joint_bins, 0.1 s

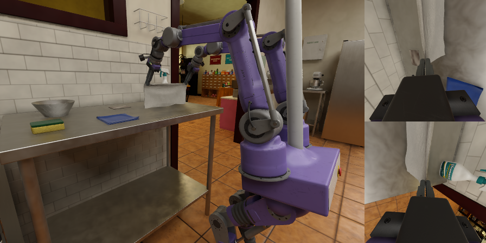R joints -5 12 78 -5 46 -83, 605 -134 1065, 56 0 -83, 83 0 56, 2. L joints 2 11 78 2 46 -93, 605 194 1065, 56 0 -83, -83 0 -56, 2. Torso joints 236. Camera -283 774 1102, 69 -68 -25, -70 -71 2

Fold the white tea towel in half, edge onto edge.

128 128 128 128 128 128 15 128 128 128 128 128 128 16 128
